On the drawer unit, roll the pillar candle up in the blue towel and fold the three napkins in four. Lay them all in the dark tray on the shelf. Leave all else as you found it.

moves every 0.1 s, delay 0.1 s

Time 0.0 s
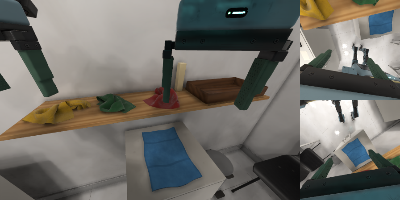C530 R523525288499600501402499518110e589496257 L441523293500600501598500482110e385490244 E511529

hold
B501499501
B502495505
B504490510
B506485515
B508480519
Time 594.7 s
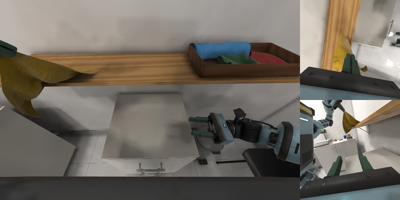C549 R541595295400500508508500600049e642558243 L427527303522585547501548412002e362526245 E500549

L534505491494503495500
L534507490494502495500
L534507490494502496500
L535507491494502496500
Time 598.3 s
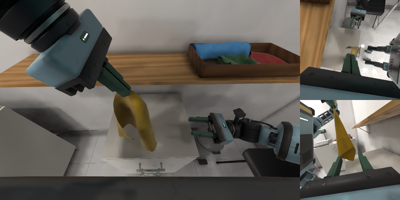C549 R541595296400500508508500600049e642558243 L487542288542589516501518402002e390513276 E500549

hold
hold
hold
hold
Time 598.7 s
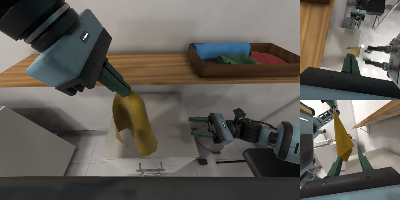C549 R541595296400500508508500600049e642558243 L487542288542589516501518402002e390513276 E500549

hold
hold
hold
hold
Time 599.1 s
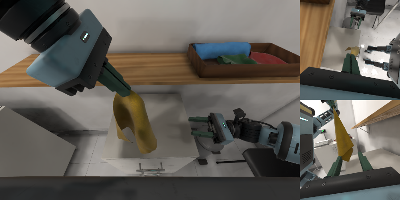C549 R541595296400500508508500600049e642558243 L487542288542589516501518402002e390513276 E500549

hold
hold
hold
hold
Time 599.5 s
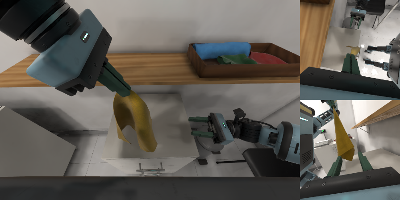C549 R541595296400500508508500600049e642558243 L487542288542589516501518402002e390513276 E500549

hold
hold
hold
hold
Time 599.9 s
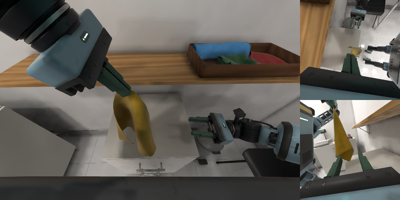C549 R541595296400500508508500600049e642558243 L487542288542589516501518402002e390513276 E500549

hold
hold
hold
hold
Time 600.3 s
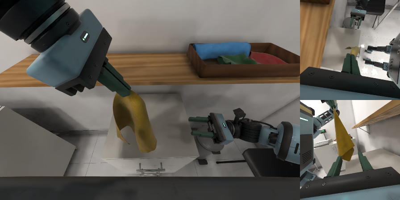C549 R541595296400500508508500600049e642558243 L487542288542589516501518402002e390513276 E500549

hold
hold
hold
hold
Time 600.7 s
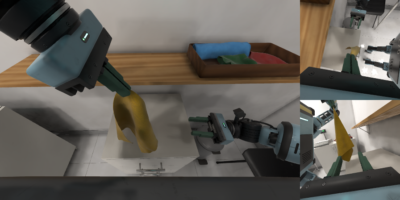C549 R541595296400500508508500600049e642558243 L487542288542589516501518402002e390513276 E500549

hold
hold
hold
hold
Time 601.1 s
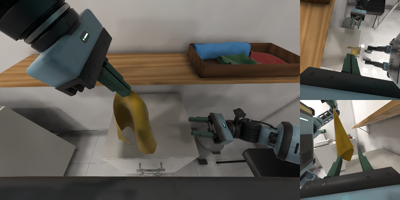C549 R541595296400500508508500600049e642558243 L487542288542589516501518402002e390513276 E500549

hold
hold
hold
L500500502502505501500
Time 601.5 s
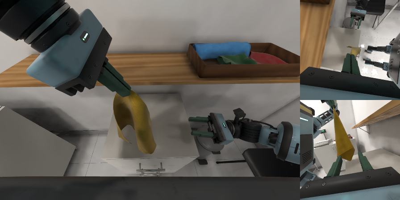C549 R541595296400500508508500600049e642558243 L487542288542589516501518402002e390513276 E500549

L501499504504511502500
L501499505505513503500
L501500505506513503500
L501500504506513503500
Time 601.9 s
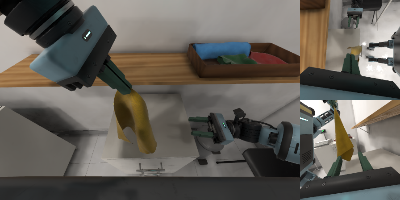C549 R541595295400500508508500600049e642558243 L487541290541590515485523404002e391515278 E500549

L501500505506513503500
L501500505506513503500
L501500505506513503500
L501499505506513503500
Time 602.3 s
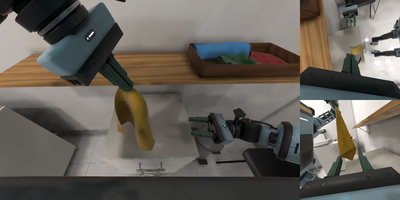C549 R541595296400500508508500600049e642558243 L488542292540590515466530411002e392516280 E500549

L501499505506513503500e503500502
L501500504506513503500e502499501
L501500504506513503500
L501500505506513503500
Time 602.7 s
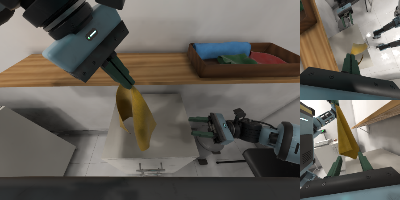C549 R541595295400500508508500600049e642558243 L488541294539591515448535423002e394516281 E500549

L501500505505513503500
L501499505505513503500
L501499505506513503500
L501500505506513503500
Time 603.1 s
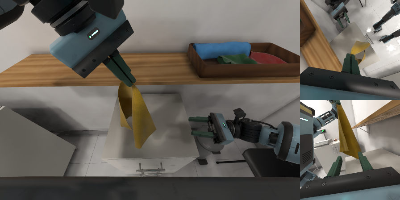C549 R541595295400500508508500600049e642558243 L488541296538591515430539440002e396518283 E500549

L501500505506513503500
L501500505506513503500
L501499505506513503500
L500499505506513503500e503499501
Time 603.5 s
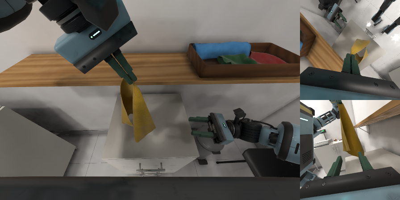C549 R541595295400500508508500600049e642558243 L489541298536592516419539456002e397519284 E500549

L500500505506513503500e503499501
L501500505506513503500e504500502
L501500505505513503500
L501500505505513503500
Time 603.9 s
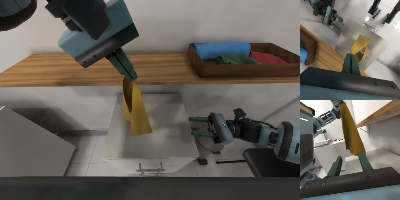C549 R541595295400500508508500600049e642558243 L489541300535592516411538476002e398519285 E500549

L501499505506512503500
L501500503504508502500
hold
hold
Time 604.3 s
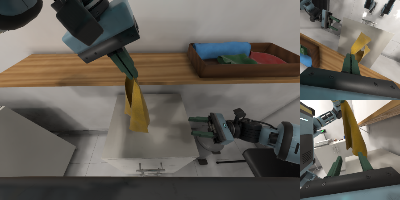C549 R541595295400500508508500600049e642558243 L489541302534592517407536492002e400520286 E500549

hold
hold
hold
hold
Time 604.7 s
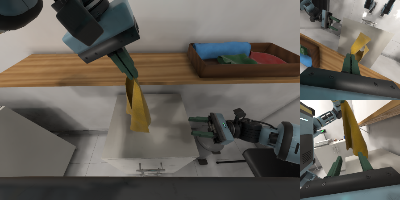C549 R541595295400500508508500600049e642558243 L489541302534592517407536491002e400520286 E500549

hold
hold
hold
hold
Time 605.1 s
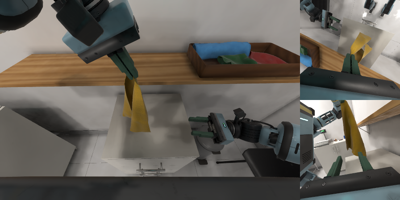C549 R541595295400500508508500600049e642558243 L489541302534592517407536491002e400520286 E500549

hold
hold
hold
hold
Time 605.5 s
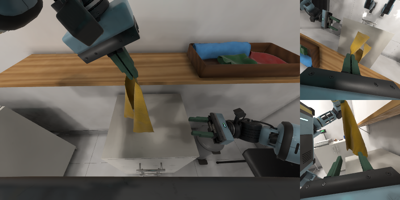C549 R541595295400500508508500600049e642558243 L489541302534592517407536491002e400520286 E500549

hold
hold
hold
hold
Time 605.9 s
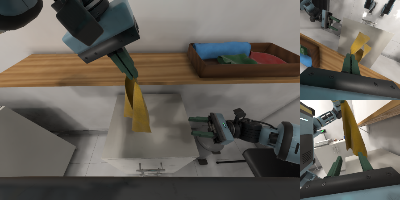C549 R541595295400500508508500600049e642558243 L489541302534592517407536491002e400520286 E500549

hold
hold
hold
hold
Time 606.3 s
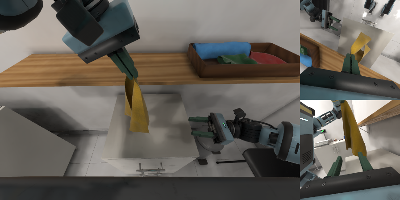C549 R541595295400500508508500600049e642558243 L489541302534592517407536491002e400520286 E500549

hold
hold
hold
hold
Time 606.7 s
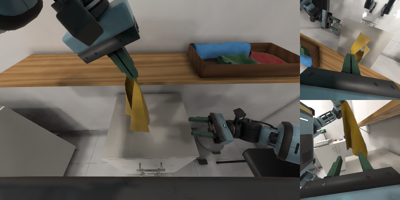C549 R541595295400500508508500600049e642558243 L489541302534592517407536491002e400520286 E500549

hold
hold
hold
hold
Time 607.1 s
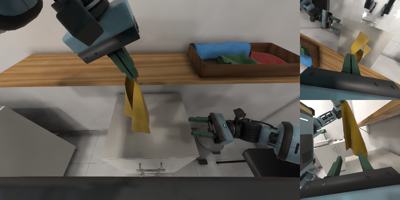C549 R541595295400500508508500600049e642558243 L489541302534592517407536491002e400520286 E500549

hold
hold
hold
hold
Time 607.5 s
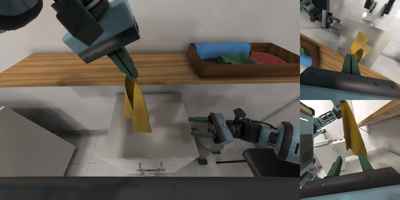C549 R541595295400500508508500600049e642558243 L489541302534592517407536491002e400520286 E500549

hold
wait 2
Re500504497
Re500508495
Re500510493
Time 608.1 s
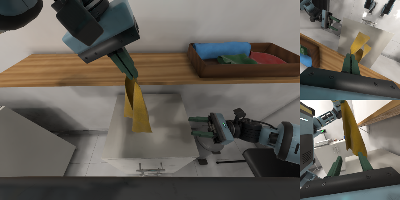C549 R541595295400499508508500600049e642559242 L489541302534592517407536491002e400520286 E500549

Re500510493
Re500510493
Re499511494
Re499510494
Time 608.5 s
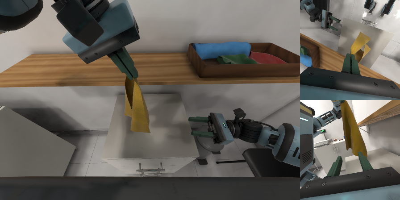C549 R541595295400500508508500600049e642564239 L489541302534592517407536491002e400520286 E500549

Re499511493
Re499511493
Re498512493
Re498512492
